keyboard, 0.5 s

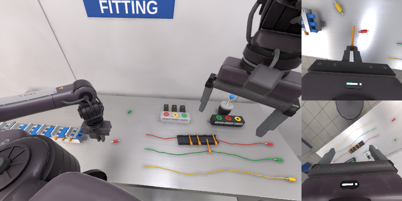R 177 226 184, 0 100 0, -82 0 57, 110. L -238 563 325, -7 100 1, 100 7 -4, 10. Base. Camera 670, 0 69 73, 100 0 0

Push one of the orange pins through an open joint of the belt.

L> a143 r8 s4 e1 j2 x10
